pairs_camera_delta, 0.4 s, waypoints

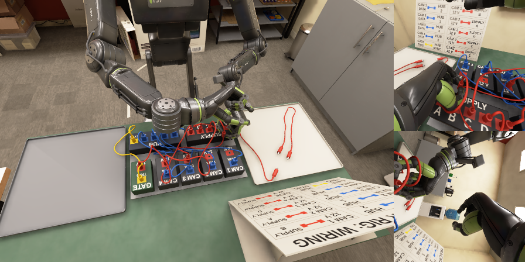R 137 -43 502, 90 41 15, 34 -87 35, 13, tips 15 27 124, 15 67 125, 6 43 74, -10 41 66, -22 39 59. L 98 19 667, -44 83 34, -74 -55 39, 3, tips 18 -32 108, 18 -55 110, 6 -45 63, -10 -43 56, -22 -42 51. Base. Camera 625, 5 -56 -82

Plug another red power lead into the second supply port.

R: position x=+0 y=+0 z=+0 grip=-1 thumb thumb_x=+0 thumb_y=+0 thumb_z=+0 index index_x=+0 index_y=+0 index_z=+0 middle middle_x=+0 middle_y=+0 middle_z=+0 ring ring_x=+0 ring_y=+0 ring_z=+0 little little_x=+0 little_y=+0 little_z=+0 | L: position x=+0 y=-23 z=+7 rotation rx=-2.3 ry=-7.5 rz=-6.8 grip=-2 thumb thumb_x=+0 thumb_y=-9 thumb_z=-6 index index_x=+2 index_y=+12 index_z=-8 middle middle_x=+0 middle_y=+1 middle_z=+1 ring ring_x=+0 ring_y=+0 ring_z=+0 little little_x=+0 little_y=+0 little_z=+0 | base forward=+0 left=+1 turn_left=+0.0
